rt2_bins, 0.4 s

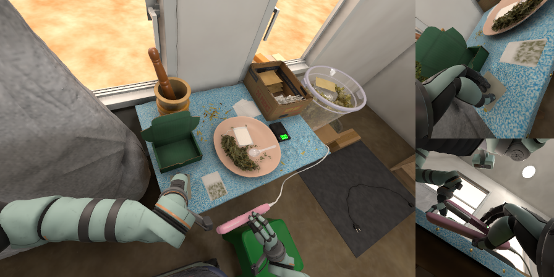R 338 -245 1, 90 44 1, 0 -1 100, 37, tips 11 13 105, 20 63 105, 5 63 105. L 460 -58 12, -1 0 -100, -96 26 1, 14, tips 14 -25 104, 18 -52 105, 4 -52 105. Base. Head -17 30. Camera 339 -28 535, 46 -26 -85, -26 -96 15

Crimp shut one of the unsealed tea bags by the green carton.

0 128 128 128 128 128 128 184 128 128 128 128 128 128 128 128 128 139 133 127 128 128 180 209 128 128 128 128 128 128 128 128 128 128 128 128 128 128
